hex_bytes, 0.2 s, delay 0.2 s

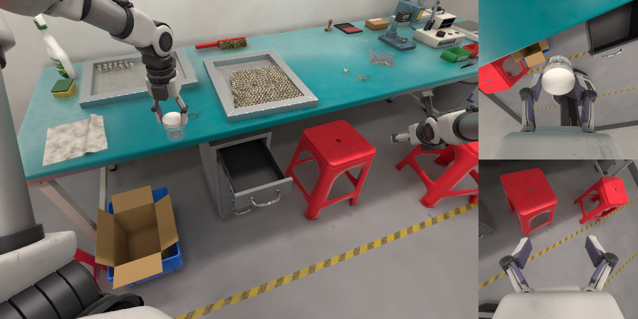R 527 497 540, 33 71 62, 94 -32 -13, 93. L -189 430 544, -1 100 0, 100 1 -6, 56. Camera 1327, 0 74 67, 100 0 0

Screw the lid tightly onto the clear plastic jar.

83B58188C9799E8730101760A388807FC7FD6AF841
